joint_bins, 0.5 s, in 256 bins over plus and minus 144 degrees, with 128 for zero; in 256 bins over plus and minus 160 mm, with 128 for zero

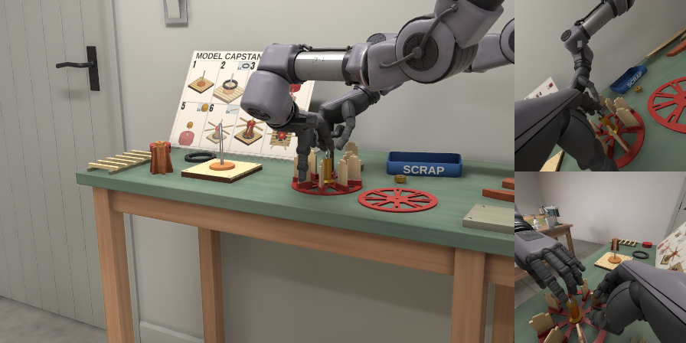R joints 28 -4 62 42 -67 -17, 591 -78 897, -22 55 -81, 93 37 0, 19, tips 15 30 124, 22 64 125, 5 64 125, -11 40 66, -27 38 60. L joints 32 -6 56 51 -79 -85, 561 33 888, 5 -34 -94, -13 93 -34, 96, tips 15 12 123, 26 -105 124, 5 -106 125, -16 -106 122, -40 -102 103. Torso joints 741. Base. Camera -137 1053 1190, 62 -74 -25, -77 -63 -3

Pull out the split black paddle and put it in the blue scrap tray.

129 128 123 130 131 125 53 128 128 128 128 128 128 128 128 128 128 128 128 128 128 128 130 129 121 130 131 124 255 128 128 128 128 128 128 128 128 128 128 128 128 128 128 128 128 128 128 128
